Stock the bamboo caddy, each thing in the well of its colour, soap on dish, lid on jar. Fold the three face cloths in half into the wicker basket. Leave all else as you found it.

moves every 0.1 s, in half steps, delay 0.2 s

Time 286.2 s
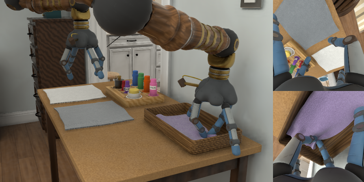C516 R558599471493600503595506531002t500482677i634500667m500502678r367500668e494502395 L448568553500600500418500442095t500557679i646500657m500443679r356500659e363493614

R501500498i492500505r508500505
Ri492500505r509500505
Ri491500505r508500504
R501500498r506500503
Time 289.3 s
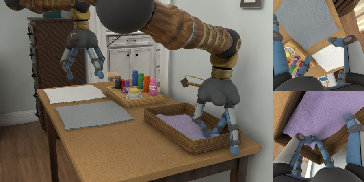C516 R561599472494600504595505531001t500482677i616500677m500502678r385500677e495501397 L448569553500600500418500442095t500557679i646500657m500443679r356500659e363493614

R508500503
R504500501
R502500501
hold
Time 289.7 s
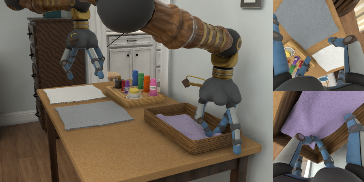C516 R563599473496600504595503531001t500482677i616500677m500502678r385500677e495501398 L448568553500600500418500442095t500557679i646500657m500443679r356500659e363493614

hold
R498500499
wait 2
R498498499
R498496499
R496492499
R496488499
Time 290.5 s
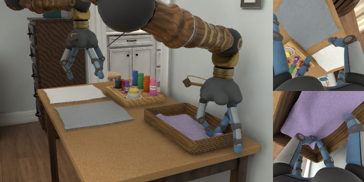C516 R563598473496600504595503531002t500482677i616500677m500502678r385500677e495501398 L448569553500600500418500442095t500557679i646500657m500443679r356500659e363493614

R496486499
R495484497
R494484498
R494484498e507492497
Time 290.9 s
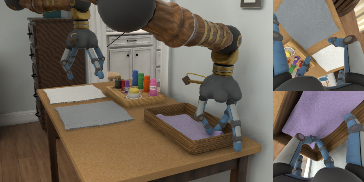C516 R563596473496600504595503531002t500482677i616500677m500502678r385500677e495501397 L448568553500600500418500442095t500557679i646500657m500443679r356500659e363493614

R492486497e507492497
R492486497
R494486498
R495486497
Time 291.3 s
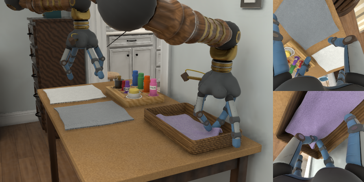C516 R562593473496600504595502531002t500482677i616500677m500502678r385500677e496500394 L448568553500600500418500442095t500557679i646500657m500443679r356500659e363493614

R494488498
hold
hold
R498498499
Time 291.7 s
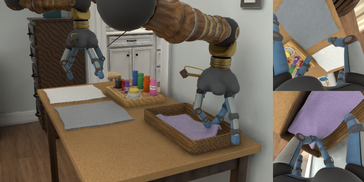C516 R561591473496600504595503531002t500482677i616500677m500502678r385500677e495500393 L448568553500600500418500442095t500557679i646500657m500443679r356500659e363493614

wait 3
R497498498
R493498496
R491500496
R489500495
R487500494
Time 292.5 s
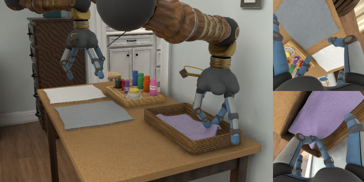C516 R560591473496600504595503531002t500482677i616500677m500502678r385500677e495500392 L448569553500600500418500442095t500557679i646500657m500443679r356500659e363493614

R488500492
R487500494
R487500494
R487502494
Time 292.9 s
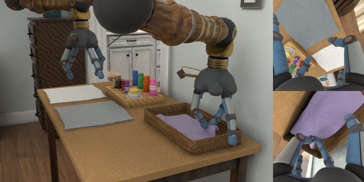C516 R558591472496600504595503530002t500482677i616500677m500502678r385500677e494501390 L448568553500600500418500442095t500557679i646500657m500443679r356500659e363493614

R490502493
R490502493
R491504496
R491506496
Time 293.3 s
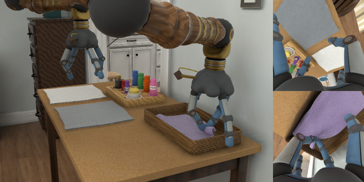C516 R556592471496600504595503531002t500482677i616500677m500502678r385500677e492503389 L448568553500600500418500442095t500557679i646500657m500443679r356500659e363493614

R493508496
R493508496
R492508497
R494510498
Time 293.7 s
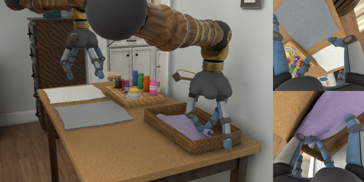C516 R554594470496600504595503531002t500482677i616500677m500502678r385500677e491504388 L448568553500600500418500442095t500557679i646500657m500443679r356500659e363493614

R495510497
R495508497e502498504
R497506498e505496503
R498504499
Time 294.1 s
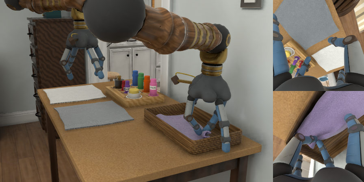C516 R553596470496600504595503531002t500482677i616500677m500502678r385500677e490505388 L448568553500600500418500442095t500557679i646500657m500443679r356500659e363493614

R498502499
R498502499
R498504499
R498506499
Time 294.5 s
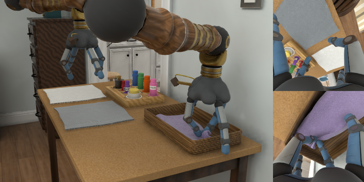C516 R553597469496600504595503531001t500482677i616500677m500502678r385500677e491504388 L448568553500600500418500442095t500557679i646500657m500443679r356500659e363494614

hold
R497504498
R497506498
hold
R498498499
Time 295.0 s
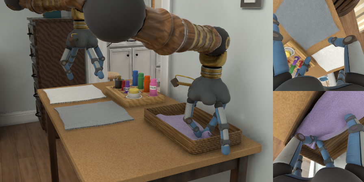C516 R553597469496600504595503531001t500482677i616500677m500502678r385500677e491505388 L448569554500600500418500442095t500557679i646500657m500443679r356500659e363494614

hold
hold
hold
hold
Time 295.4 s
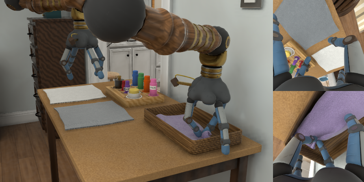C516 R553597469496600504595503531001t500482677i616500677m500502678r385500677e491505388 L448569553500600500418500442095t500557679i646500657m500443679r356500659e363494614

hold
R498502499
R498504499
hold
R500502500
R503502502
R507502504
R509502504
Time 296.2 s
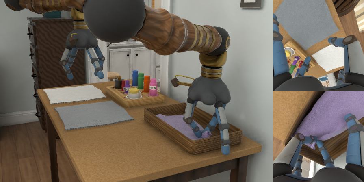C516 R554597470496600504595503530001t500482677i616500677m500502678r385500677e491504389 L448568553500600500418500442095t500557679i646500657m500443679r356500659e363494614

R509502504
R508502505
R510502507
R511500505
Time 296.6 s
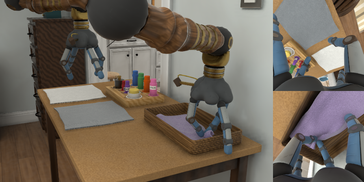C516 R556597471496600504595503531001t500482677i616500677m500502678r385500677e492504391 L448569553500600500418500442095t500557679i646500657m500443679r356500659e363494614

R511500505
R511502505
R513502506
R513500506
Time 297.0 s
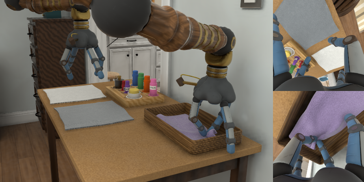C516 R559598472496600504595503530001t500482677i616500677m500502678r385500677e494503394 L448568553500600500418500442095t500557679i646500657m500443679r356500659e363494614

R511500505
R509502504
R507502504
R505500503
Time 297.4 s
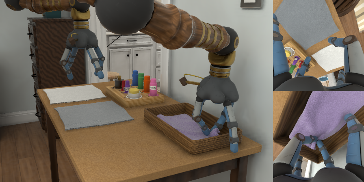C516 R561598474496600504595503531001t500482677i616500677m500502678r385500677e495502397 L448569554500600500418500442095t500557679i646500657m500443679r356500659e363494614

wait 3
R498500499
R498498499
R498494499
R498488499
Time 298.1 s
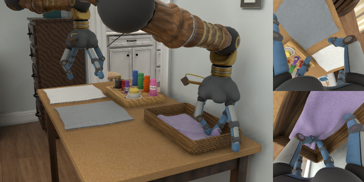C516 R562597474496600504595503531001t500482677i616500677m500502678r385500677e495501398 L448568553500600500418500442095t500557679i646500657m500443679r356500659e363494614

R498482499499498497500
R497478498
R492478497498498499500e508488496
R491476499
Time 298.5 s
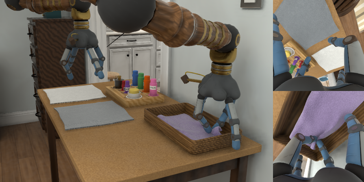C516 R562595474497600503595502531001t500482677i616500677m500503678r385500677e495501396 L448569553500600500418500442095t500557679i646500657m500443679r356500659e363494614

R489476498498498499500
R489478498
R488478497500496500500
R486478496498496499500
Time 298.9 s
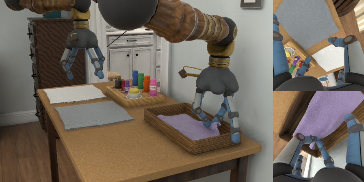C516 R560590474498600502595501533001t500482677i616500677m500503678r385500677e496499393 L448568553500600500418500442095t500557679i646500657m500443679r356500659e363494614

R483480496
R483482496498498499500
R482484495
R481484497500498500500
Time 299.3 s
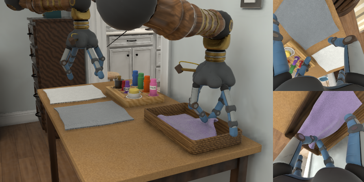C516 R558586473499600501594501534001t500482677i616500677m500503678r385500677e495499390 L448568553500600500418500442095t500557679i646500657m500443679r356500659e363494614

R481486497500498500500
R482488495498498499500
R483492496498498499500
R486492496
